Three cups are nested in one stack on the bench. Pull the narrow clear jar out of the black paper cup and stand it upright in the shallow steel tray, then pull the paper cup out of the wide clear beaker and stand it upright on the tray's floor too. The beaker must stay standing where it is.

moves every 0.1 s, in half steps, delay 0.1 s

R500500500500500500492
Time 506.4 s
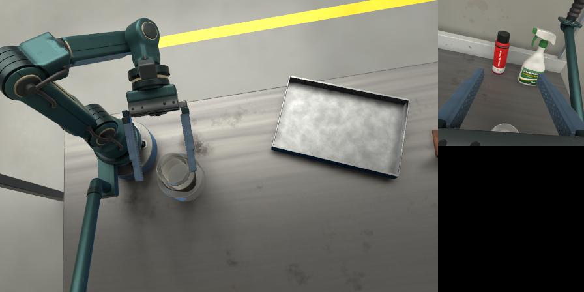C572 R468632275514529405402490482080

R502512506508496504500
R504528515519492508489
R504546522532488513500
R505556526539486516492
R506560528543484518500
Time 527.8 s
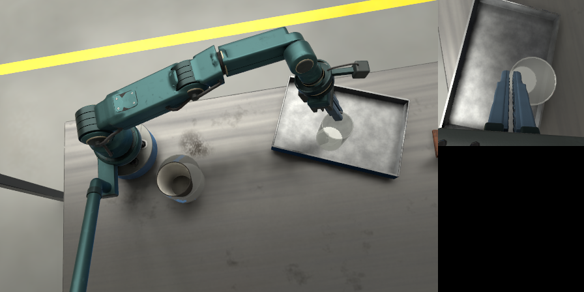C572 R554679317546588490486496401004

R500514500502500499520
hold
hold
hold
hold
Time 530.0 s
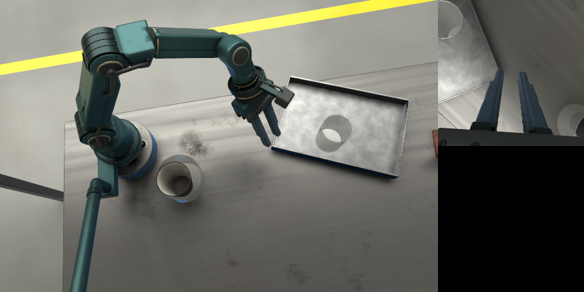C572 R513671302528589465429494429021

R381504451498548507500
R381504451498550507500
R380504452498550507500
R380504452498550507500
R381502454498548507500
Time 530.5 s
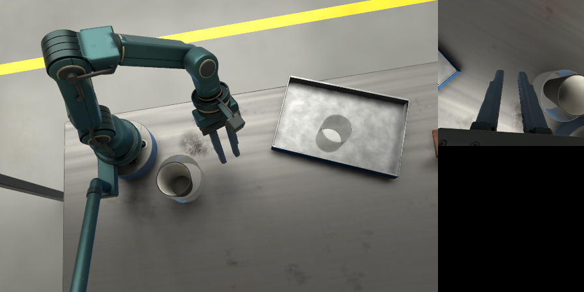C572 R490672292512590457410491456021

R395502459499544506500
R413502467499536506500
R443502477498524504500
hold
R488500497
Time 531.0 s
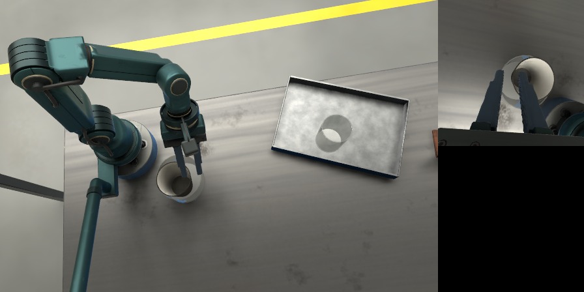C572 R470672284497589455402488483021

hold
hold
R500500500
R502508499
R500526497
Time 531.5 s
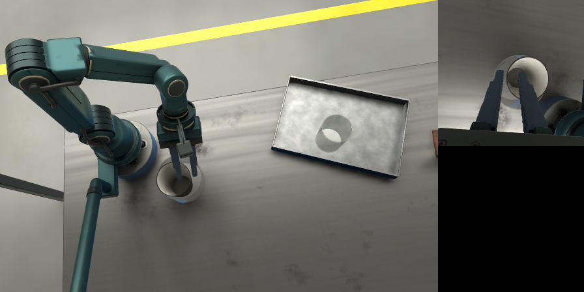C572 R469672284495589455402487485021

R499542496
R500548497
R499542498
R500528500
hold
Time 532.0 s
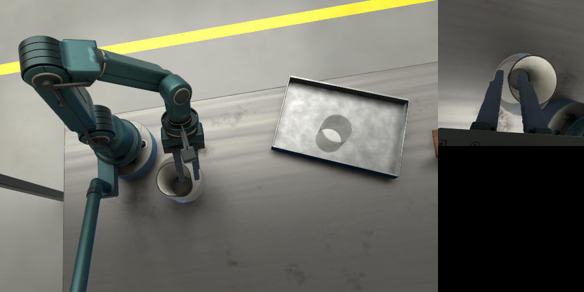C572 R469680283495589455402487485021

hold
R500500500502500499497
hold
hold
R500500500500500500497
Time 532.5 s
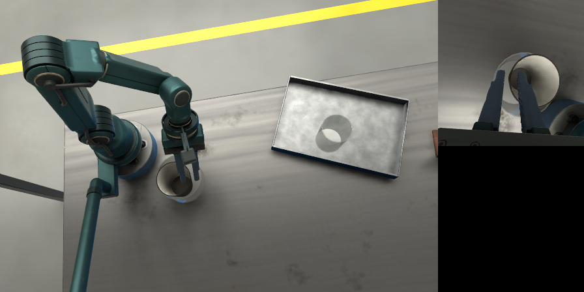C572 R469681283496589455402487485018

hold
R500500500500500500497
hold
R500500500500500500497
hold
